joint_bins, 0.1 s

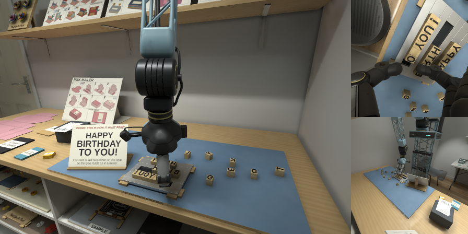R joints 2 68 -3 135 -12 -31 -10, 435 -25 59, 13 4 -99, 95 29 14, 26, tips 0 -26 157, 30 125 157, 0 23 160, -30 121 160. Torso joints 805. Camera 16 -167 374, 92 23 -31, 23 -97 -3

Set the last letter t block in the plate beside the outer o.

134 129 119 127 107 129 112 43 128 128 128 128 128 128 128 128 128 128 128 128 128
